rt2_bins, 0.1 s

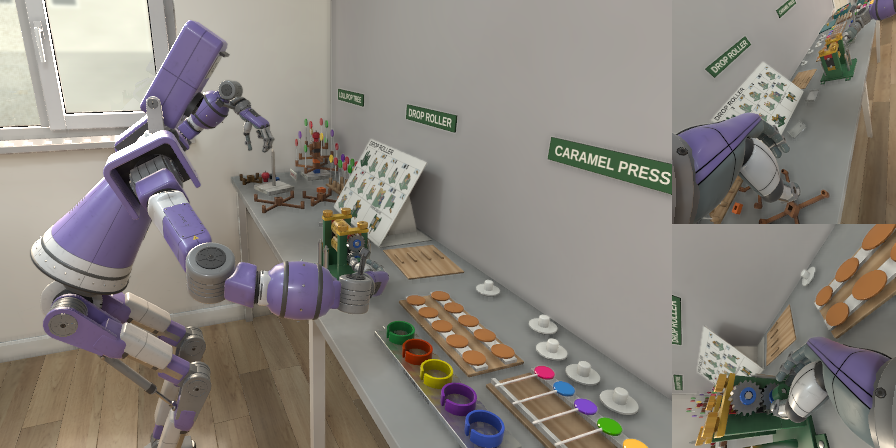R 538 -359 87, -1 100 0, 89 1 -45, 28, tips 15 25 124, 24 67 125, 5 69 126, -10 41 61. L 422 347 251, 0 1 -100, -77 64 0, 46, tips 15 -16 125, 24 -77 125, 6 -78 125, -10 -40 66. Base. Camera 112 -1348 592, 32 88 -35, 94 -34 1

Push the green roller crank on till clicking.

0 128 127 128 128 128 128 179 128 128 128 128 128 128 128 128 128 128 128 129 128 128 128 128 128 128 133 128 128 128 128 128 128 128 128 128 128 128 128 128 128 128
